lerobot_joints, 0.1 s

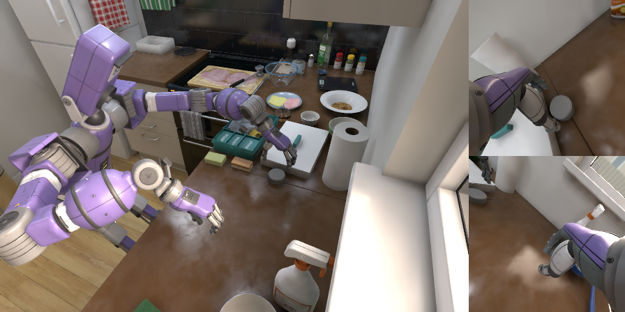R joints 141 56 -96 106 73 -68 49, 587 -211 133, 9 1 -100, 99 9 9, 28, tips 15 25 124, 21 69 125, 4 69 125, -13 69 121. L joints 118 25 -70 59 65 -69 21, 725 136 83, 1 0 -100, -98 21 -1, 83, tips 15 2 124, 21 -95 126, 4 -96 125, -12 -96 122. Torso joints 370. Base. Camera 812 -594 754, -25 71 -66, 96 29 -5
{"right_j1.pos": 140.6, "right_j2.pos": 56.4, "right_j3.pos": -96.1, "right_j4.pos": 106.3, "right_j5.pos": 72.5, "right_j6.pos": -67.7, "right_j7.pos": 49.4, "right_grip.pos": 29, "right_thumb_x.pos": 15.1, "right_thumb_y.pos": 25.3, "right_thumb_z.pos": 123.9, "right_index_x.pos": 20.7, "right_index_y.pos": 68.5, "right_index_z.pos": 125.0, "right_middle_x.pos": 3.7, "right_middle_y.pos": 68.7, "right_middle_z.pos": 125.1, "right_ring_x.pos": -12.7, "right_ring_y.pos": 68.7, "right_ring_z.pos": 121.2, "left_j1.pos": 118.0, "left_j2.pos": 24.7, "left_j3.pos": -69.7, "left_j4.pos": 59.2, "left_j5.pos": 64.6, "left_j6.pos": -69.5, "left_j7.pos": 20.9, "left_grip.pos": 86, "left_thumb_x.pos": 15.1, "left_thumb_y.pos": 2.3, "left_thumb_z.pos": 124.2, "left_index_x.pos": 21.4, "left_index_y.pos": -95.3, "left_index_z.pos": 125.5, "left_middle_x.pos": 3.7, "left_middle_y.pos": -95.6, "left_middle_z.pos": 125.5, "left_ring_x.pos": -12.3, "left_ring_y.pos": -96.1, "left_ring_z.pos": 122.0, "t1.pos": 369.9, "forward.pos": 0.0, "left.pos": 0.0, "turn_left.pos": 0.0}

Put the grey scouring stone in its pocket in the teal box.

{"right_j1.pos": 140.6, "right_j2.pos": 56.4, "right_j3.pos": -96.1, "right_j4.pos": 106.3, "right_j5.pos": 72.5, "right_j6.pos": -67.6, "right_j7.pos": 49.4, "right_grip.pos": 30, "right_thumb_x.pos": 15.1, "right_thumb_y.pos": 24.5, "right_thumb_z.pos": 123.9, "right_index_x.pos": 21.1, "right_index_y.pos": 69.0, "right_index_z.pos": 124.9, "right_middle_x.pos": 3.6, "right_middle_y.pos": 69.2, "right_middle_z.pos": 125.1, "right_ring_x.pos": -12.7, "right_ring_y.pos": 68.7, "right_ring_z.pos": 121.2, "left_j1.pos": 116.9, "left_j2.pos": 23.1, "left_j3.pos": -72.1, "left_j4.pos": 58.2, "left_j5.pos": 64.2, "left_j6.pos": -66.6, "left_j7.pos": 22.7, "left_grip.pos": 86, "left_thumb_x.pos": 15.2, "left_thumb_y.pos": 2.0, "left_thumb_z.pos": 124.2, "left_index_x.pos": 21.4, "left_index_y.pos": -95.1, "left_index_z.pos": 125.4, "left_middle_x.pos": 3.8, "left_middle_y.pos": -95.3, "left_middle_z.pos": 125.2, "left_ring_x.pos": -12.3, "left_ring_y.pos": -95.9, "left_ring_z.pos": 121.9, "t1.pos": 369.9, "forward.pos": -0.1, "left.pos": -0.2, "turn_left.pos": 0.0}
